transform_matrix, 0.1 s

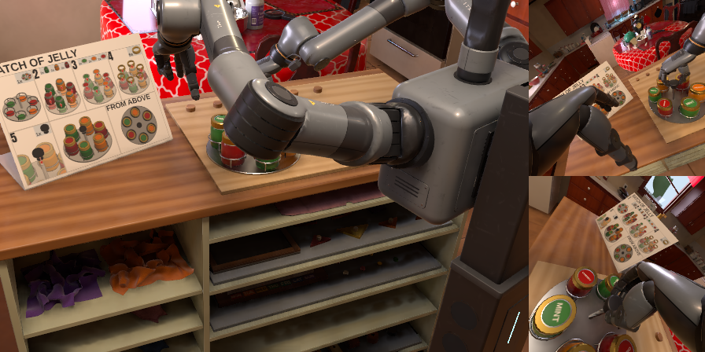R 602 66 147, 2 -1 -100, 72 69 0, 27, tips 17 22 123, 25 65 124, 6 66 124, -14 42 56. L 500 340 317, -3 -17 -98, -98 18 0, 94, tips 17 9 123, 29 -101 125, 6 -103 124, -13 -40 67. Base. Camera -529 983 870, 64 -54 -54, -63 -78 4
right matrix: -0.691 0.722 0.016 0.602 0.722 0.691 -0.010 0.066 -0.018 0.004 -1.000 0.147; gripper: 0.027; thumb: 0.017 0.022 0.123; index: 0.025 0.065 0.124; middle: 0.006 0.066 0.124; ring: -0.014 0.042 0.056
left matrix: -0.175 -0.984 -0.030 0.500 -0.969 0.178 -0.174 0.340 0.177 -0.002 -0.984 0.317; gripper: 0.094; thumb: 0.017 0.009 0.123; index: 0.029 -0.101 0.125; middle: 0.006 -0.103 0.124; ring: -0.013 -0.040 0.067
base: 0.000 0.000 0.000

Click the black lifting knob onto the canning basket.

right matrix: -0.691 0.722 0.015 0.603 0.722 0.691 -0.010 0.064 -0.017 0.004 -1.000 0.147; gripper: 0.012; thumb: 0.019 0.047 0.116; index: 0.024 0.053 0.121; middle: 0.006 0.054 0.119; ring: -0.013 0.042 0.057
left matrix: -0.175 -0.984 -0.030 0.500 -0.969 0.178 -0.174 0.339 0.177 -0.002 -0.984 0.318; thumb: 0.017 0.008 0.123; index: 0.028 -0.103 0.125
